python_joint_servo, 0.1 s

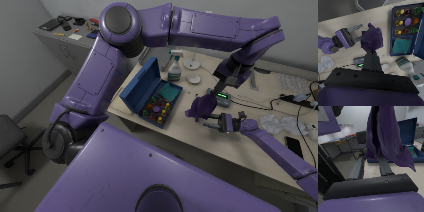R joints 50 63 98 99 144 76 -136, 398 -117 159, -22 97 -5, 98 22 -1, 43. L joints 119 1 76 76 90 106 -162, 453 -83 332, -5 2 -100, 33 94 0, 3. Torso joints 751. Base. Head 25 62. Camera 109 27 698, 43 20 -88, 42 -91 0
right.servo_j([0.874, 1.093, 1.710, 1.720, 2.522, 1.323, -2.377])
right.gripper.move(0.043)
left.servo_j([2.076, 0.013, 1.334, 1.325, 1.572, 1.847, -2.836])
left.gripper.move(0.003)
torso.move(0.751)
base.move(0.000, 0.000, 0.000)
head.move(0.435, 1.082)

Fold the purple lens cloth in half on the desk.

right.servo_j([0.896, 1.101, 1.702, 1.736, 2.531, 1.320, -2.290])
left.servo_j([2.076, 0.013, 1.334, 1.325, 1.572, 1.847, -2.837])
left.gripper.move(0.001)
